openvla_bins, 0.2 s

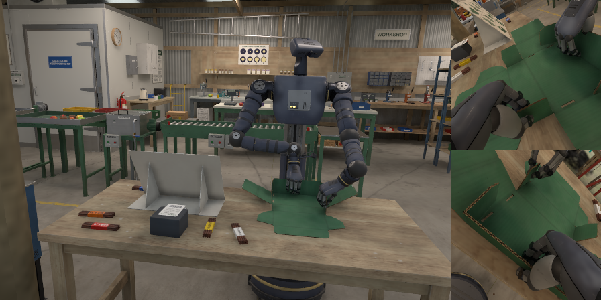R 369 215 1715, 0 91 41, -7 41 -91, 3, tips 16 36 124, 21 54 125, 4 54 124, -11 53 120, -28 55 109. L 457 239 1488, 3 88 47, 98 5 -16, 0, tips 16 -42 122, 21 -55 125, 4 -55 124, -12 -54 122, -28 -54 110. Base. Camera 611, 2 -97 -23

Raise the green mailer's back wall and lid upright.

127 128 126 128 128 128 11 128 127 127 128 128 127 128 129 128 128 128 128 128 128 128 128 128 128 128 128 128 0 128 127 128 128 129 128 128 129 128 128 128 128 128 128 128 128 128 128
